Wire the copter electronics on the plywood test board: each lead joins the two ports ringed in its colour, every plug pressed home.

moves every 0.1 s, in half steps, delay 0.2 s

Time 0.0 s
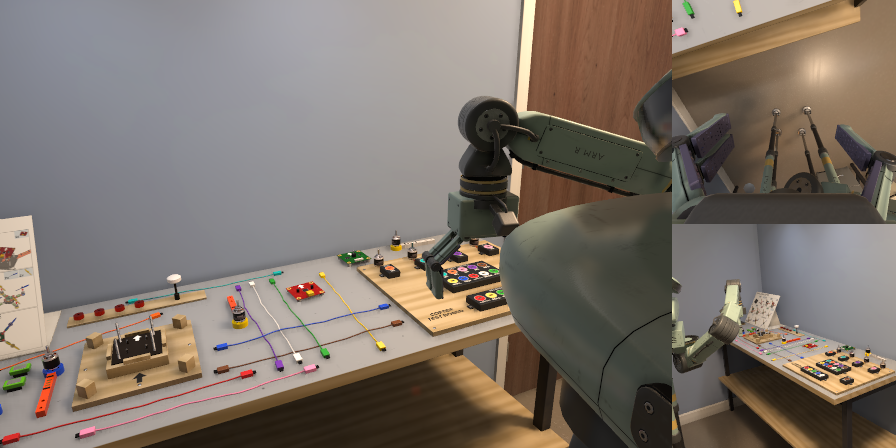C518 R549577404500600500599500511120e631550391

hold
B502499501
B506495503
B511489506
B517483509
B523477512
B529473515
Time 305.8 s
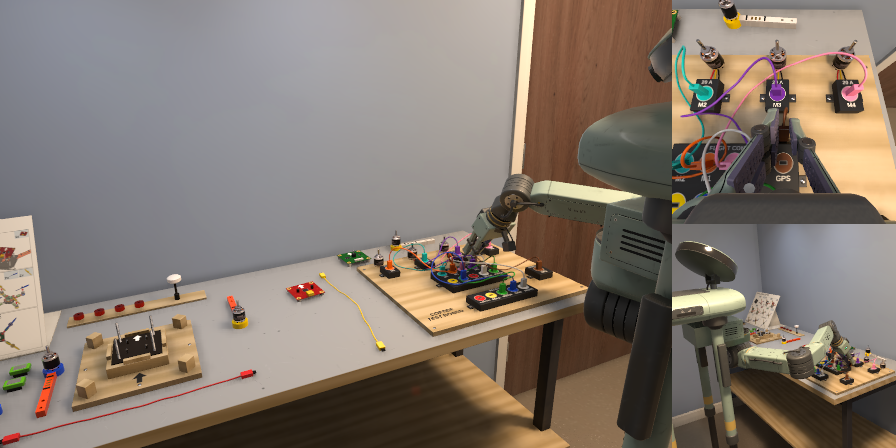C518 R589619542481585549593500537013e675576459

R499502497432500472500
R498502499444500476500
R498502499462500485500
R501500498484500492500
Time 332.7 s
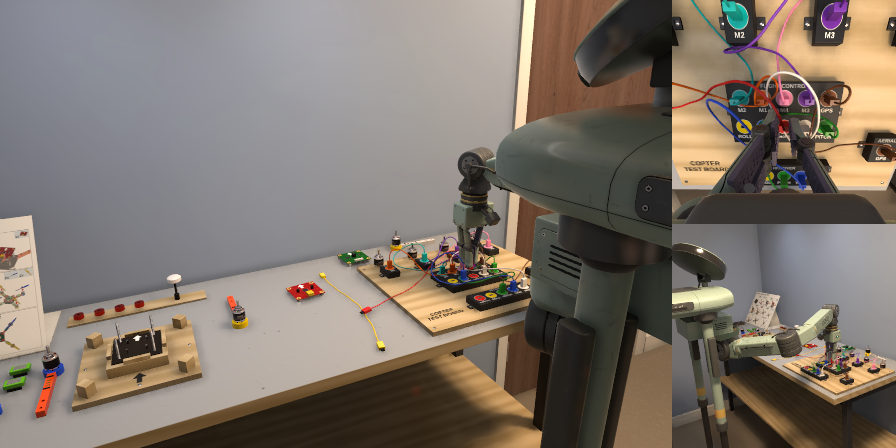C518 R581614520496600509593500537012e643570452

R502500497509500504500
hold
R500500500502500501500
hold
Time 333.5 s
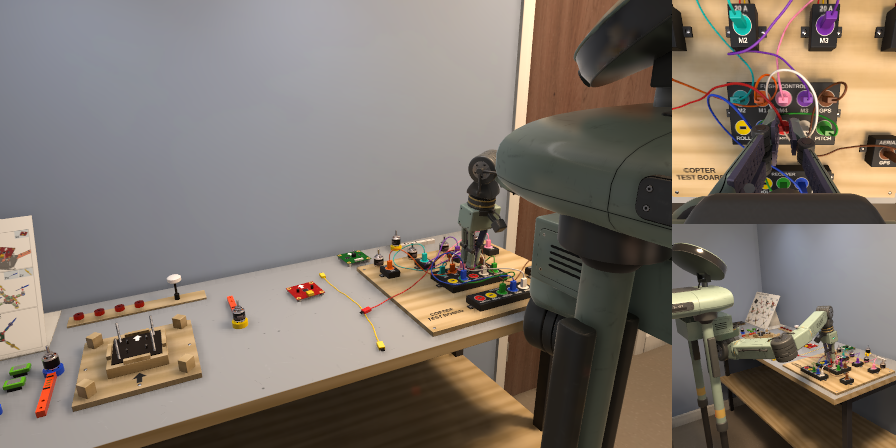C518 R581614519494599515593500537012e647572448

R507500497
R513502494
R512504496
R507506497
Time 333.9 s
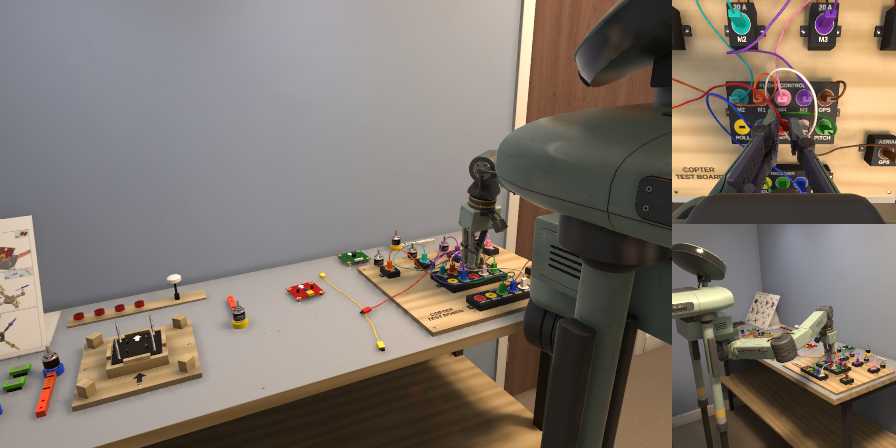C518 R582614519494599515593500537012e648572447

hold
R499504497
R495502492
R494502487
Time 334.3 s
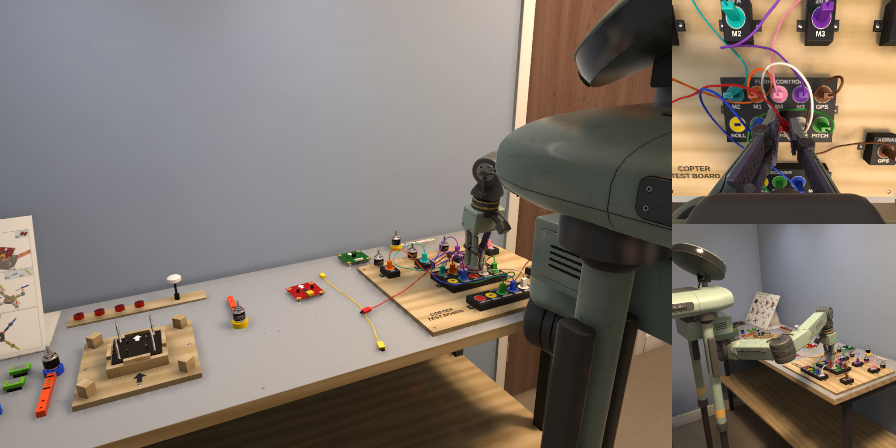C518 R583615518494599515593500537012e649573446

R495500490
hold
hold
hold
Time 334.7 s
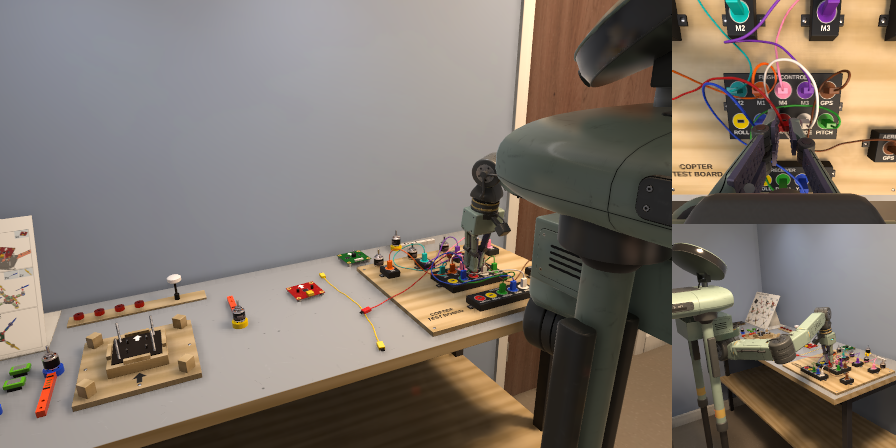C518 R582615516494599515593500537012e649573445

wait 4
R497502501
R498504503
R498508503
R499512502
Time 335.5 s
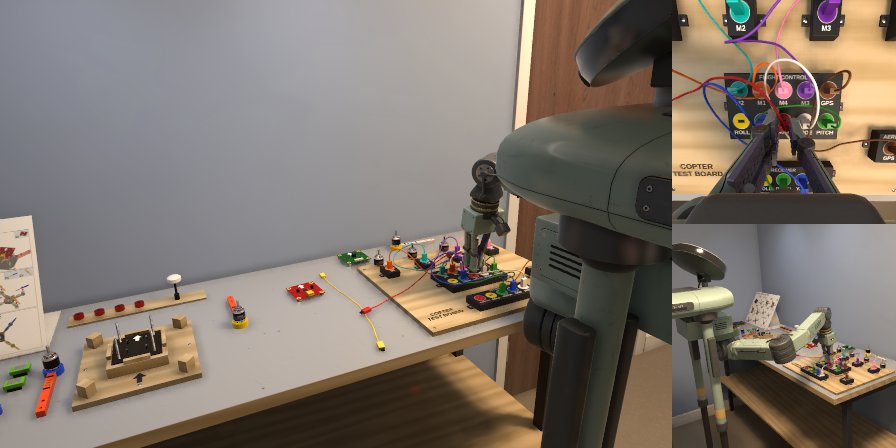C518 R582615516494599515593500537012e649573446

R499516502
R500520500
R502522501
R499518502
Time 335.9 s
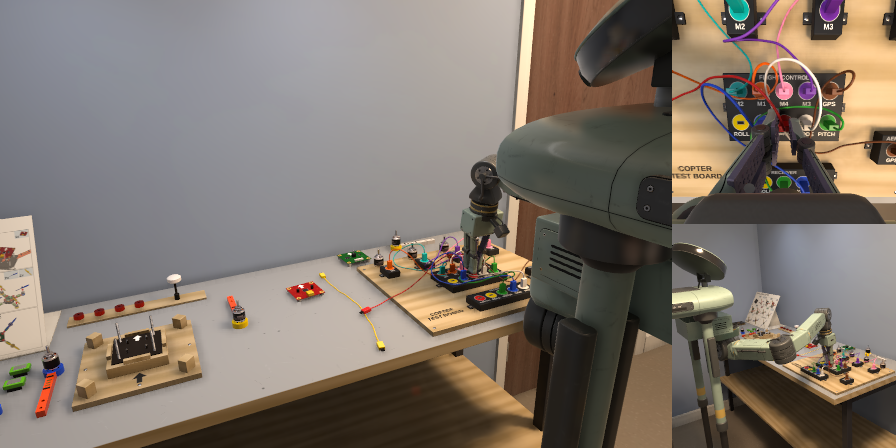C518 R582617516494599515593500537012e649574446

hold
R499516502
hold
hold
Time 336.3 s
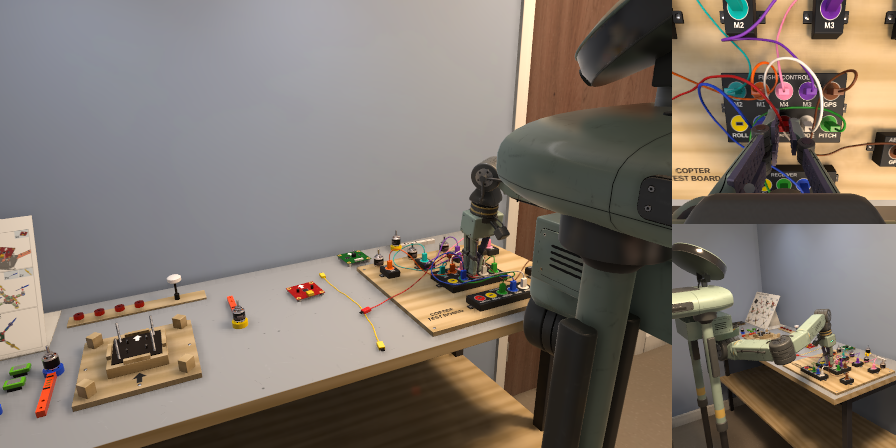C518 R582617516494599515593500537012e649574446

R500510500
R500502500
R500500500
R500498500
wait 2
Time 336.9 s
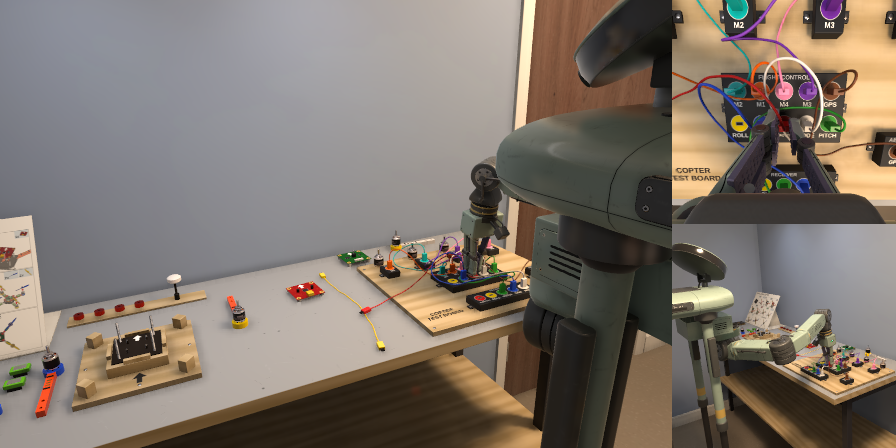C518 R582617516494599515593500537012e649574446

hold
R500498500500500500510
R500498500500500500507
hold
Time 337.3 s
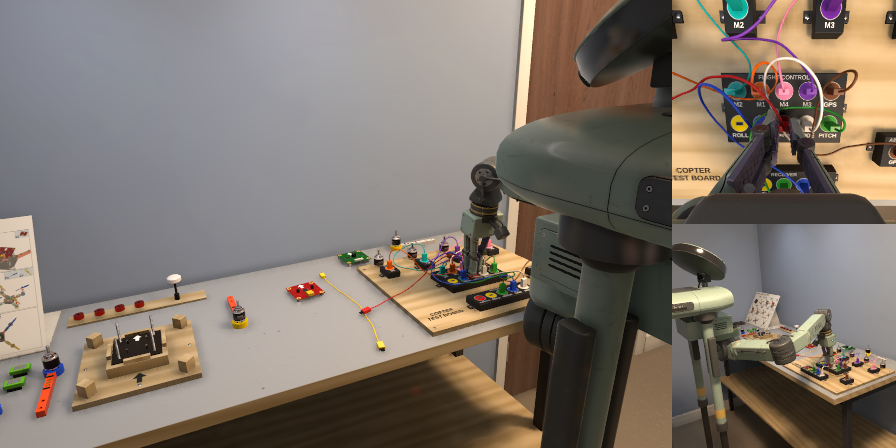C518 R582617516494599515593500537013e649574446

hold
hold
hold
hold
hold
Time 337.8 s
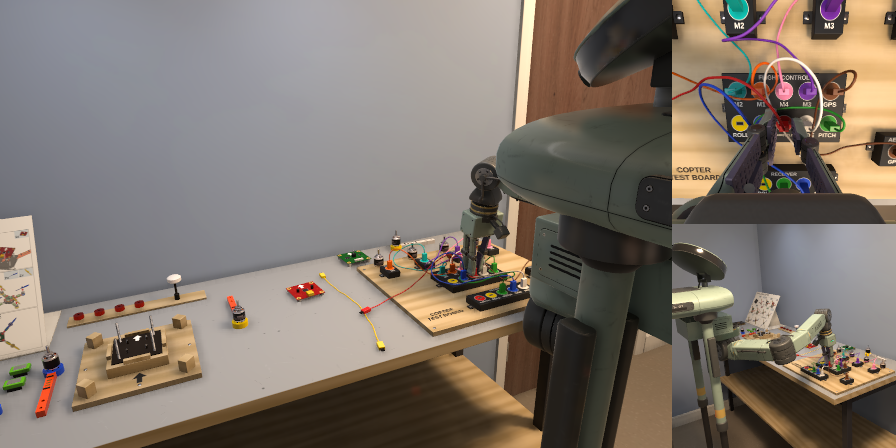C518 R582617516494599515593500537019e649574446

hold
hold
hold
hold
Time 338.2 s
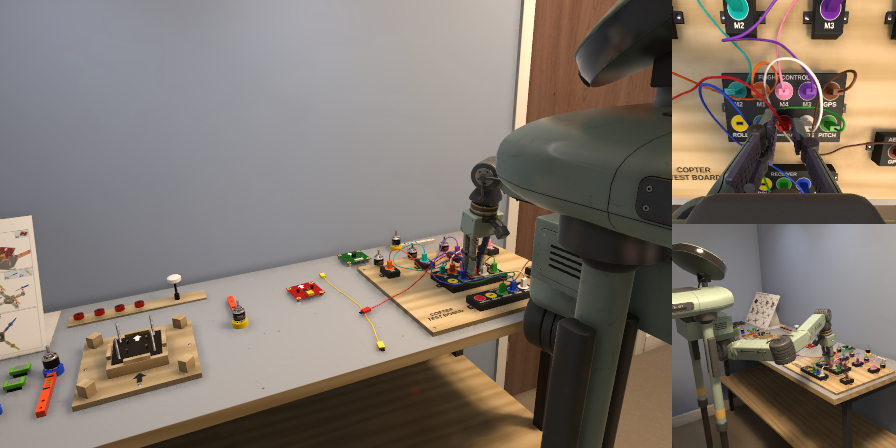C518 R582617516494599515593500537019e649574446

hold
hold
hold
hold
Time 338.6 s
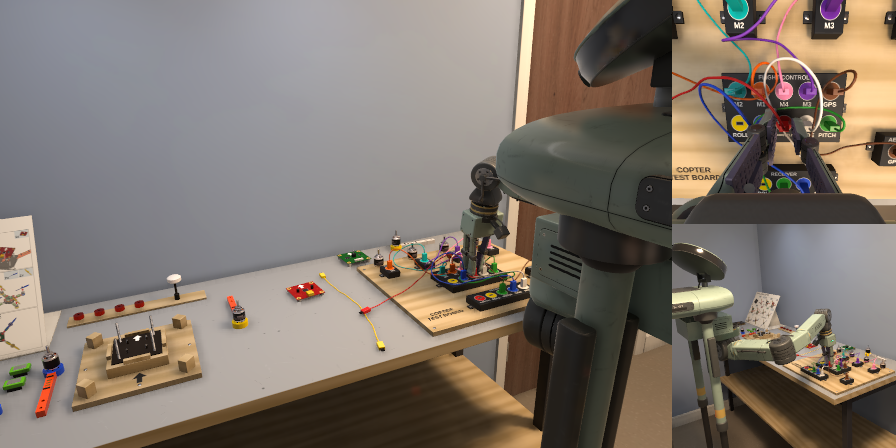C518 R582617516494599515593500537019e649574446

R500480500
R498458499
R492426497500504500500
R478412493497514501500
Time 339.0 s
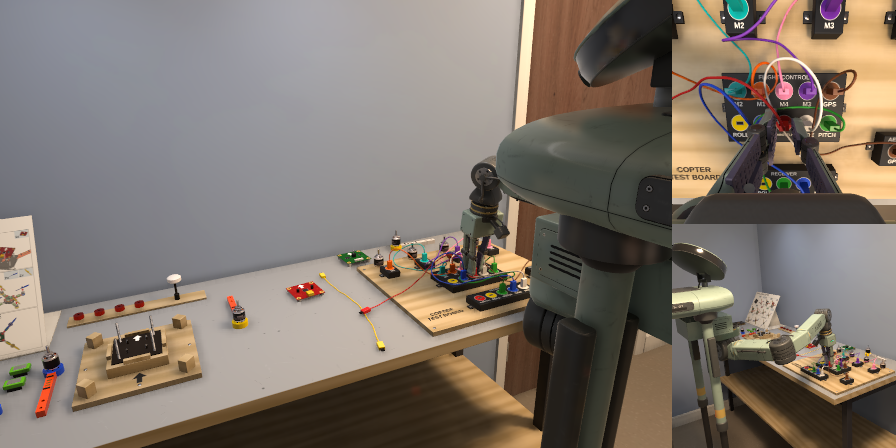C518 R582615516494599515593500537019e649571446

R442426479494534501500
R404452464492556502500
R374476451490574501500
R364492449488582500500e413438549
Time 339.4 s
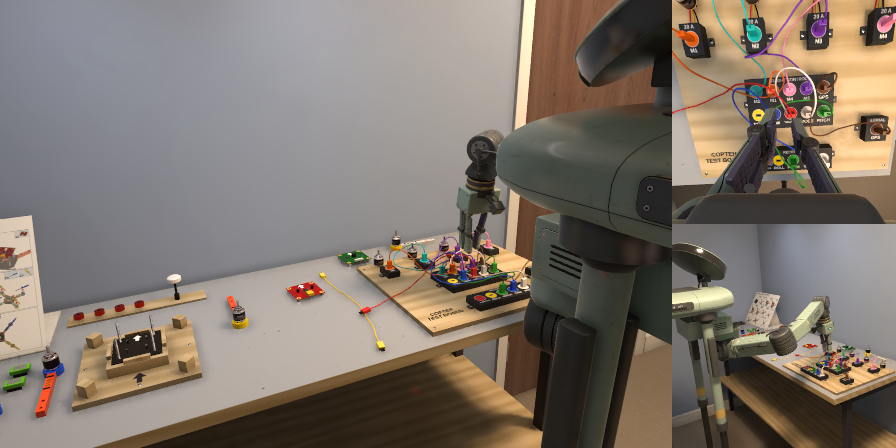C518 R574599513496599513598502521019e641560450

R362508448490584501500
R366524449492582502500
R384546455493572503500e421510551
R396564461494564506500e433536552
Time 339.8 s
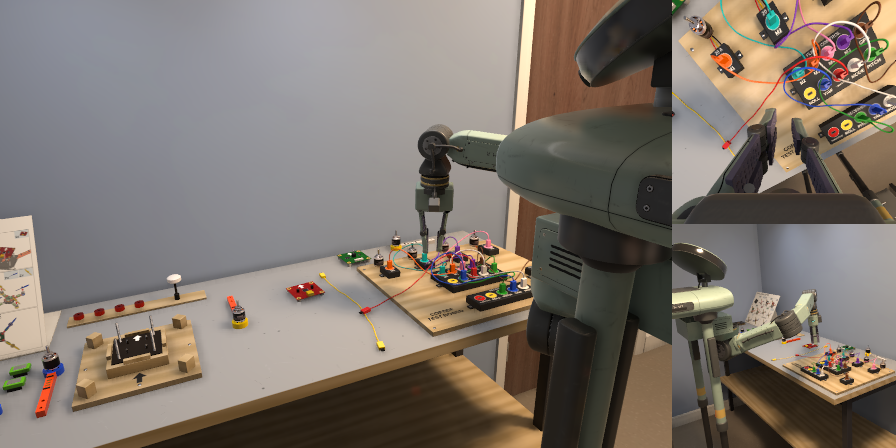C518 R546599503502600507593501464019e623550460

R401576464494560506500
R410574465494554506500
R435554475497540505500
R462532485498524503500
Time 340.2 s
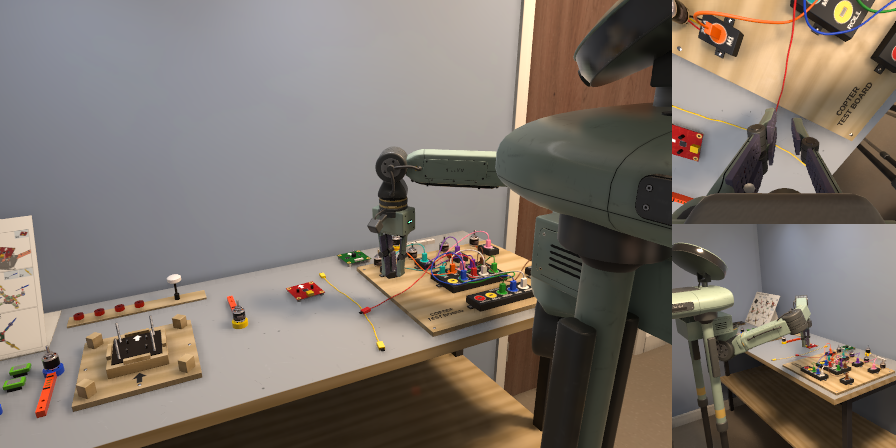C518 R524612495502600502568500427019e608555470

R480516494499512502500
R488510497499508502500
R494506498
hold
